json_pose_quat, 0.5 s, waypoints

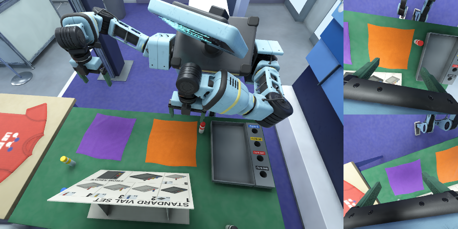R 345 -487 264, 0 0 -100, 0 100 0, 110. L 428 -60 221, 0 0 -100, 0 100 0, 110. Base. Camera 775 -21 760, -53 -16 -83, -22 98 -4
{"right": {"position": [0.345, -0.487, 0.264], "rotation": [0.000, 0.001, 1.000, 0.000], "gripper": 0.110}, "left": {"position": [0.428, -0.060, 0.221], "rotation": [0.000, 0.000, -1.000, 0.000], "gripper": 0.110}, "base": [0.000, 0.000, 0.000]}

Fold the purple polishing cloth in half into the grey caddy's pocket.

{"right": {"position": [0.345, -0.486, 0.264]}, "left": {"position": [0.428, -0.059, 0.221]}, "base": [0.032, -0.049, -0.278]}
